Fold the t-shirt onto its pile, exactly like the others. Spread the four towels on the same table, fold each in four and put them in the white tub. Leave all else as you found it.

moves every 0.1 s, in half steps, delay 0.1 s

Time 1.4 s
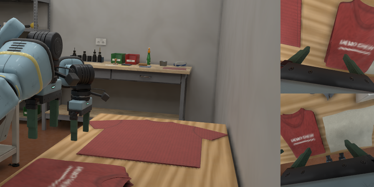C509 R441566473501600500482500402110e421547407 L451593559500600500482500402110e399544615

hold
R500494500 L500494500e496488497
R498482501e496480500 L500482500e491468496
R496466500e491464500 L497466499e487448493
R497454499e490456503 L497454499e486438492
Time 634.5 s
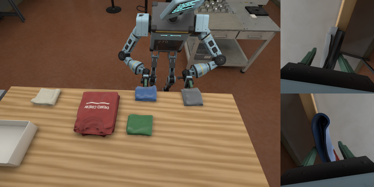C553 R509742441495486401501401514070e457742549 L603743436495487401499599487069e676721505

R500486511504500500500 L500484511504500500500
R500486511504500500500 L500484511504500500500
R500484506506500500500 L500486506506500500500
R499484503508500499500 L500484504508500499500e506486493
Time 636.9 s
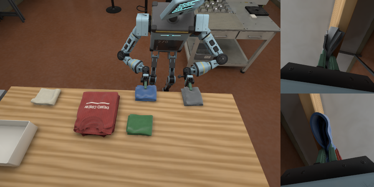C553 R509742440496499400500400501010e455740548 L603743435495500400500600500010e678718505

hold
R499490498506500500500 L500490500506500500500
R500482496513500501500 L501480497513500499500e507480491
R500474496520502501500 L500472496517500500500e510472487
R500468496523502499500 L499470496522500500500e510472487
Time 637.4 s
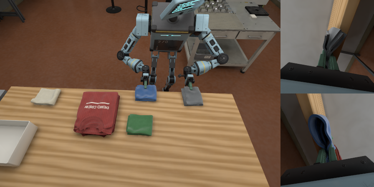C553 R509740439496504400500400496010e454739546 L603741435495505400500600505010e679716504

R500464494525500499500 L500466496525500499500e509468486
R499464492527500498500 L500464496527500498500
R499466492528500500500 L500464494527500498500
R501468491528500500500 L499468492528500500500
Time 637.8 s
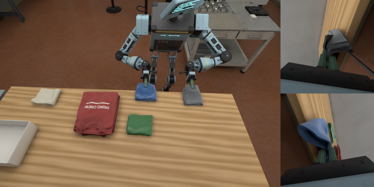C553 R509732438495522403499402478010e452735538 L603733434496522403501598522010e681709501

R500470489530500499500e500468446 L498470490528500500500
R500472489530500499500e502468445 L500470489528500500500
R499470487529500497500 L499472487530500499500
R499470487529500497500 L499472487530500499500
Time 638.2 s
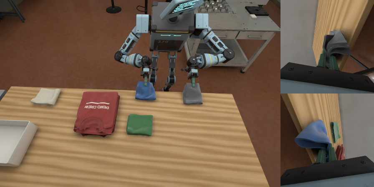C553 R509725436495542409499409458010e452728527 L603726431496541409501591541010e681701497

R499468487528500500500 L499468487527500498500
R500466485528500500500 L499466487529500497500
R500464483530500499500 L500464483530500499500
R500460483529500497500 L499460481528500500500
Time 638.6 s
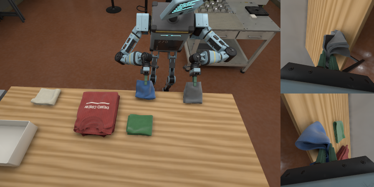C553 R509718433496560420498420440010e455722515 L603719428497560420503580559010e679694492

R500458483527500498500 L500458483528500500500
R500456483528500500500 L499456486528500500500
R502454484526500500500 L499454487525500499500e478456477
R504452488522500500500e519442456 L496454489523500499500
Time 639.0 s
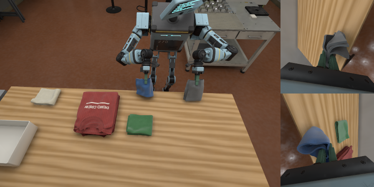C553 R509709429497575434497434425010e461713503 L603710424497575434503566575010e675686487

R509452490519500499500e510434461 L492452490520500501500
R512450491519502499500e511430463 L488450492517500500500
R514452492517502500500e516430465 L486452493518500497500
R517450493514500499500e515432473 L485452495517498500500
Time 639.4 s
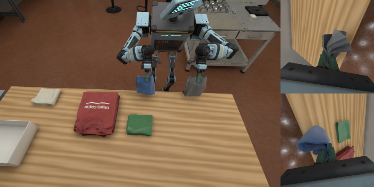C553 R510698426497585447496447416010e464699494 L601699422497584446504554584010e670677482

R519450494513500499500e514434477 L483450496513498499500
R519450494508500499500e514438481 L481452497508500499500
R522452496506500500500e514442486 L480452497506500500500
R524454495506500500500e514442488 L480452497504500500500
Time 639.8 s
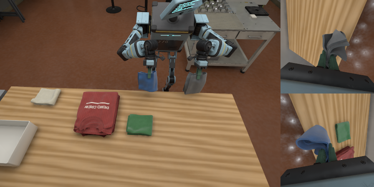C553 R514687425497589454496454411010e467685489 L597689421498589454504546589010e662670478

R524458495e515444490 L480458499504500500500e475464493
R523462497504500499500e514448492 L480464499504500500500e480458497
R519470499504500499500e511458496 L485470500e483466496
R513478499e508472499 L489480500
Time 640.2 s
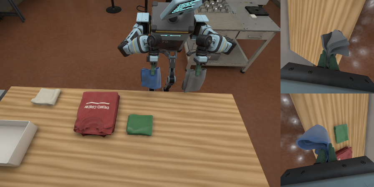C553 R520678424498590457496457410010e471672486 L593679421498590457504543590010e656662477

R506488500e507482497 L493490499502500499500
L497498499
hold
R500498500502500499500
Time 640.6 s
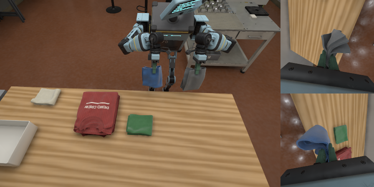C553 R521675424498591458496458410010e472669486 L591677421499591458504542590010e654660477

hold
hold
hold
hold
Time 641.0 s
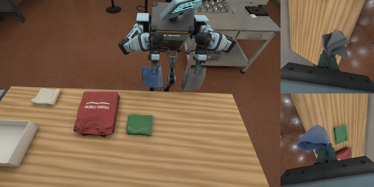C553 R521675424498591458496458409010e472668486 L591676421499590457504543590010e654659477

hold
hold
L500500500503500501500
hold
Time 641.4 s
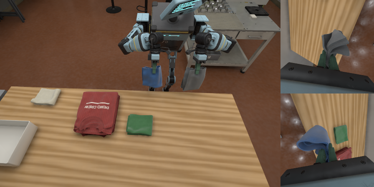C553 R521675424498591458496458409010e472668486 L591676421499590457504543590010e654659477

hold
hold
hold
hold
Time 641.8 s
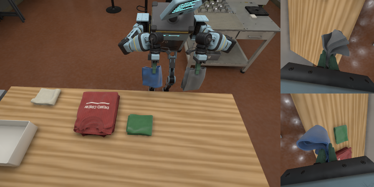C553 R521675424498591458496458409010e472668486 L591676421498591458504542591010e654660477

hold
hold
hold
hold
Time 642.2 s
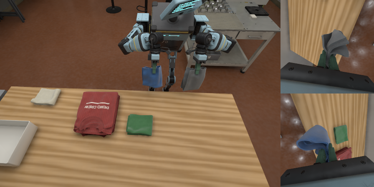C553 R521675424498591458496458409010e472668486 L591676421498591458504542591010e654660477

hold
hold
B501499500
B501498500
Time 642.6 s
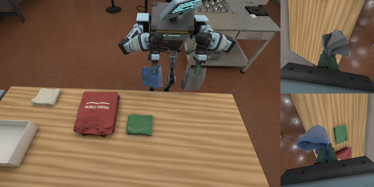C553 R521675424498591458496458409010e472668486 L591676421498591458504542591010e654660477

R500500500 B501496500
B502494500
B503493500
B503492499
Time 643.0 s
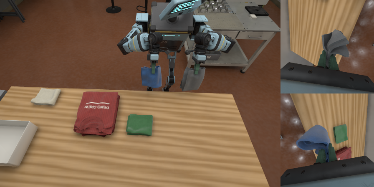C553 R520675423498591458496458409010e470668485 L589676420498591458504542591010e652660476

B504491499
B504490500
B505488500
B505487499
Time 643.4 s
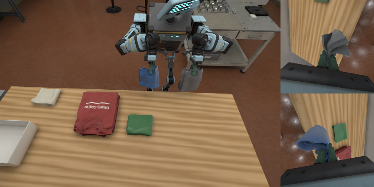C553 R515675422498591458496458409010e466668484 L585676418498591458504542591010e648660475

B506486499
B506484499
B507483499
B507482499
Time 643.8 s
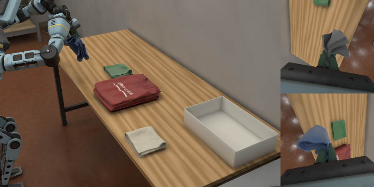C531 R403707759537591520580458543010e375700685 L370708820537591520420542457010e289691846

B508481499
B508479499
B509478499
B509477499
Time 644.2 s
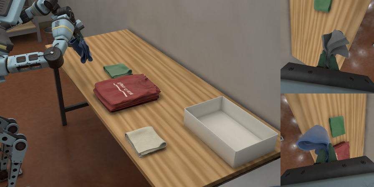C531 R410707752537591520580458542010e381700678 L378708813537591520420542457010e297691840

B509476499
B510475499
B511474499
L500500500 B511473499
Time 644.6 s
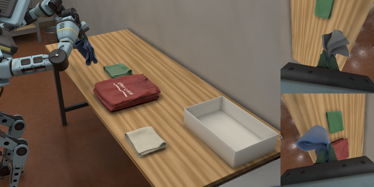C531 R419707743537591520580458542010e390700670 L387708805537591520420542457010e306691832

B511472499
B511471499
B512470498
B512469498
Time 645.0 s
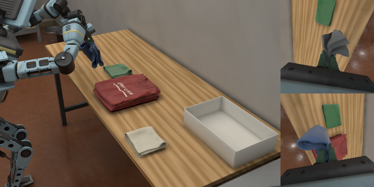C531 R430707734537591519580458542010e400700661 L397708796537591520420542458010e316691823

B513468499
B513467499
B513466498
B514466498
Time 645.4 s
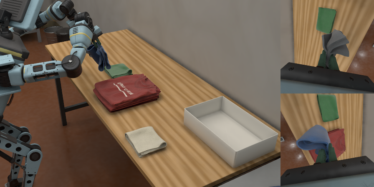C531 R441707723537591519581458542010e411700650 L409708785537591519420542458010e328691812

B514465498
B514465499
B514464499
B515463498
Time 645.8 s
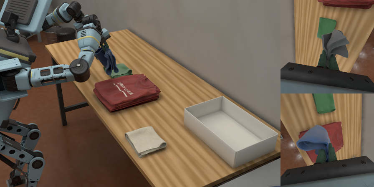C531 R454707711537591519581458541010e423700638 L422708773538591519420542458010e341691801

B515463498
B515463498
B515462498
B515461498
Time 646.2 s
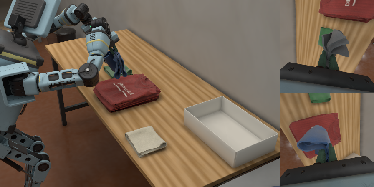C531 R468707698538591519581458541010e436700625 L436708760538591519419542459010e355691789

B515461498
B516460498
B516460499
B516460499
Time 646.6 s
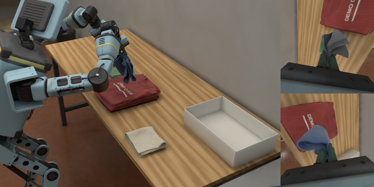C531 R481707684538591519581458540010e449700612 L450708746538591519419542459010e369691775

B516460498
B516460498
B516459498
B516460498
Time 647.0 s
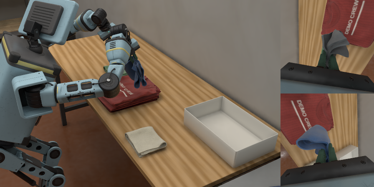C531 R496707670538591518581458540010e463700598 L465708732538591519419542460010e384691762

B516460498
B516460498
B516459498
B516459498
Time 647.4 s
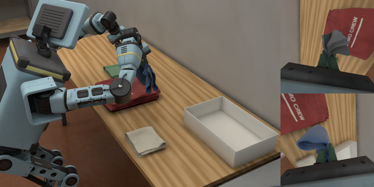C531 R510707655538591518582458539010e477700584 L480708718538591518419542460010e399691748

B516460498
B516460498
B516460498
B515461498
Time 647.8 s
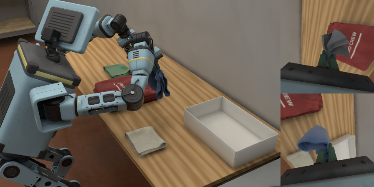C531 R524707641538591518582458539010e491700569 L494708704538591518418542460010e414691735

B515461498
B515462499
B515462499
B515462498
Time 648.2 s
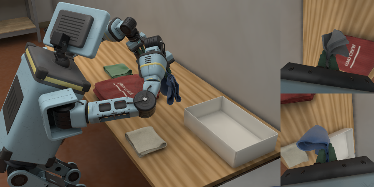C531 R538707627538591518582458539010e504700556 L508708690538591518418542461010e427691721

B515463498
B515464498
B514464498
B514464498
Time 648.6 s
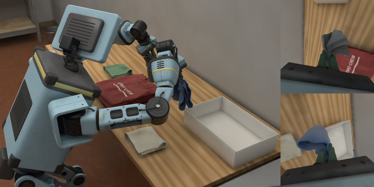C531 R551707613538591518582458538010e517700542 L521708677538591518418542461010e441691708

B514465499
B514466499
B513467499
B513468498
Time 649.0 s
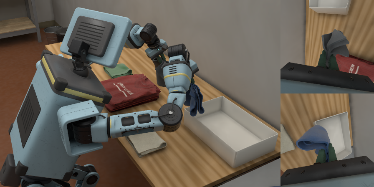C531 R563707601538591517583458538010e528700530 L533708665538591518418542462010e453691696

B512469498
B512469498
B512470499
B512471499
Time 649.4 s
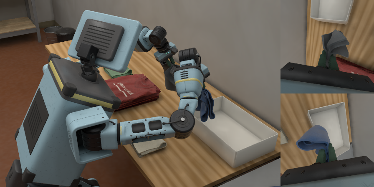C531 R573707589538591517583458537010e539700518 L544708653538591517418542462010e465691685

B511472499
B510473499
B510474499
L498500500502502500500 B510475499
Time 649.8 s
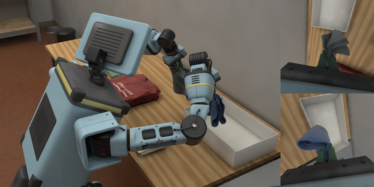C531 R582707579538591517583458537010e548700508 L554708643538591517417542462010e475691675

L500500500 B510476499
B509478499
B508479499
B508480499
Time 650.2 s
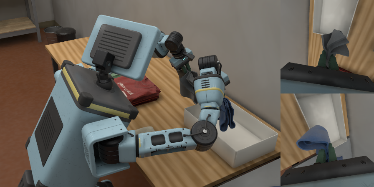C531 R591707571538591517583458537010e556700500 L562708635539591518417543463010e483691667

B508481499
B507482499
B507483499
B506485499
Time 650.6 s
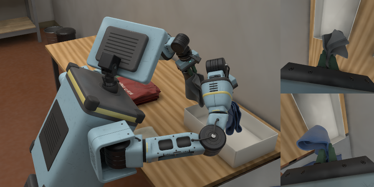C531 R597707564538591517583458537010e562700493 L569708628539590518417543464010e490691660

B505486499
B505487499
B505488500
B504490500
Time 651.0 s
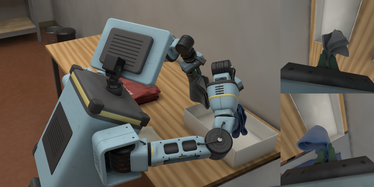C531 R601707559538591517583458536010e567700487 L573708623539590517417543464010e495691655

B503491500
B503493499
B503494499
B502495500
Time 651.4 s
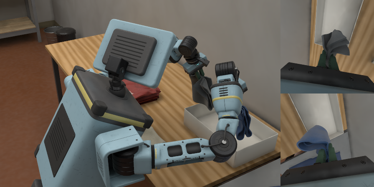C531 R604707556538591517583458536010e570700484 L576708620539590517417543464010e498691652

B501496500
hold
hold
hold
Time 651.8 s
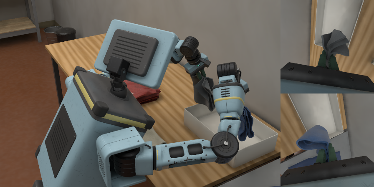C531 R605707554538591517583458536010e571700483 L577708619539590517417543464010e500691650

hold
hold
hold
hold
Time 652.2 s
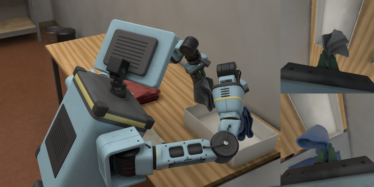C531 R605707555538591517583458536010e571700483 L577708619539590517417543464010e499691651

hold
hold
hold
hold
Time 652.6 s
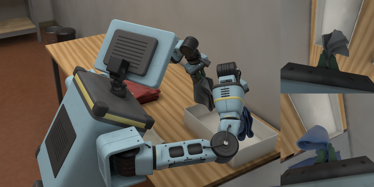C531 R605707555538591517583458536010e571700483 L577708619539590517417543464010e499691651

hold
hold
hold
hold
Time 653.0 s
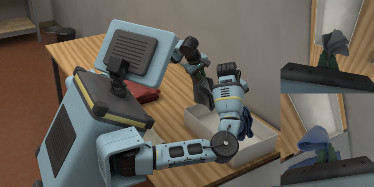C531 R605707555538591517583458536010e571700483 L577708619539590517417543464010e499691651

hold
hold
hold
hold
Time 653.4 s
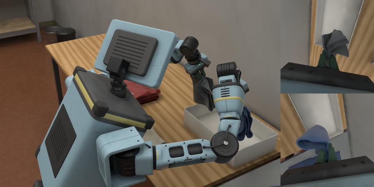C531 R605707555538591517583458536010e571700483 L577708619539590517417543464010e499691651

hold
hold
hold
hold
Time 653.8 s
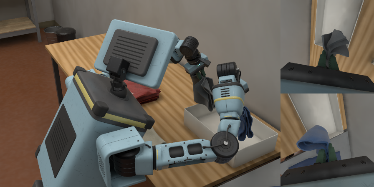C531 R605707555538591517583458536010e571700483 L577708619539590517417543464010e499691651

hold
hold
hold
hold
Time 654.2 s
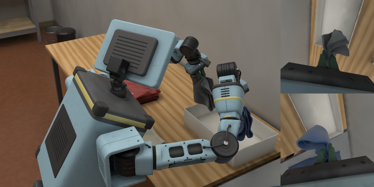C531 R605707555538591517583458536010e571700483 L577708619539590517417543464010e500691651

hold
hold
hold
hold
hold
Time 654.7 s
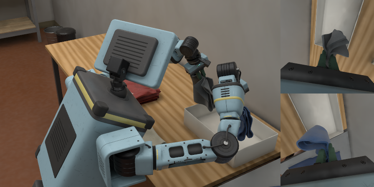C531 R605707555538591517583458536010e571700483 L577708619539590517417543464010e500691651

hold
hold
hold
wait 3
R502502511500500500500
